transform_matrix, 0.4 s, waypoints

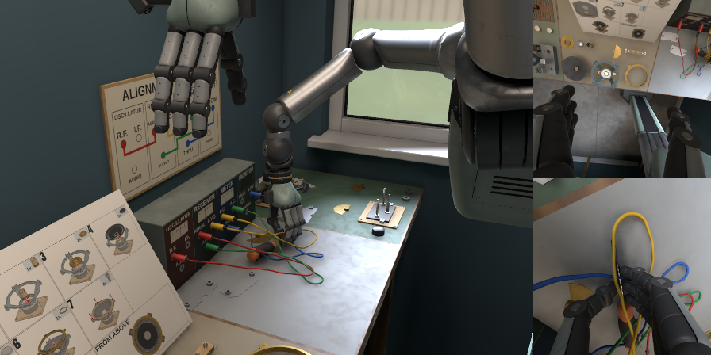R 496 -282 21, -16 16 -97, -90 37 21, 3, tips 0 -12 145, 23 6 148, 0 8 147, -23 9 147. L 402 272 494, 0 0 -100, 0 -100 0, 126, tips 0 76 145, 23 -74 147, 0 -74 147, -23 -74 147. Base. Camera 139 767 622, 34 -87 -37, -93 -36 0
right matrix: -0.395 -0.905 -0.160 0.496 -0.915 0.372 0.155 -0.282 -0.081 0.208 -0.975 0.021; gripper: 0.003; thumb: 0.000 -0.012 0.145; index: 0.023 0.006 0.148; middle: 0.000 0.008 0.147; ring: -0.023 0.009 0.147
left matrix: 1.000 0.001 -0.001 0.402 0.001 -1.000 -0.001 0.272 -0.001 0.001 -1.000 0.494; gripper: 0.126; thumb: 0.000 0.076 0.145; index: 0.023 -0.074 0.147; middle: 0.000 -0.074 0.147; ring: -0.023 -0.074 0.147
base: 0.000 0.000 0.000

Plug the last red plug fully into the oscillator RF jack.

right matrix: -0.394 -0.904 -0.165 0.496 -0.915 0.370 0.158 -0.282 -0.082 0.213 -0.974 0.019; gripper: 0.000; thumb: 0.000 0.002 0.139; index: 0.023 -0.001 0.144; middle: 0.000 -0.001 0.144; ring: -0.023 0.000 0.144
left matrix: 1.000 0.001 -0.001 0.403 0.001 -1.000 -0.001 0.272 -0.001 0.001 -1.000 0.494
